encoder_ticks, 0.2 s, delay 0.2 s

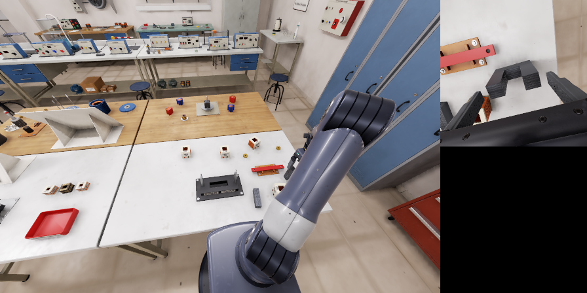R joints 45 44 84 0 53 -48, 399 -334 112, -1 1 -100, 6 -100 -1, 110. Torso joints 576. Base. Head -8 48. Camera 19 141 750, 66 -9 -74, -14 -99 0
2556,2546,3003,2050,2650,1497,110,576,0,0,2048,1957,2593

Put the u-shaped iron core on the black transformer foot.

2556,2612,3013,2050,2573,1503,110,576,0,0,2048,1957,2593
